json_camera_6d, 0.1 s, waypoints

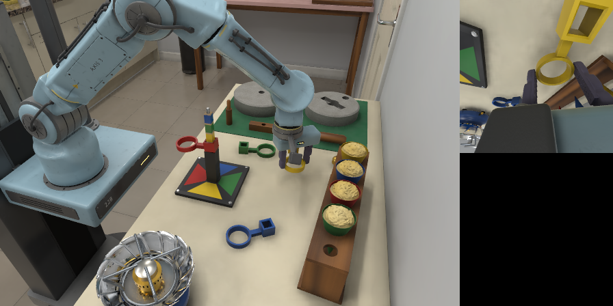R 135 24 803, 3 80 60, 96 -18 19, 53. Base. Camera 568, -3 -79 -61
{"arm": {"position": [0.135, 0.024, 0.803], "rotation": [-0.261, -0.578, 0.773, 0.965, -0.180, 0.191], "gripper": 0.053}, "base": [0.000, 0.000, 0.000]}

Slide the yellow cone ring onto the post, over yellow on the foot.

{"arm": {"position": [0.105, 0.007, 0.780], "rotation": [-0.272, -0.571, 0.774, 0.962, -0.185, 0.201], "gripper": 0.047}, "base": [0.000, 0.000, 0.000]}
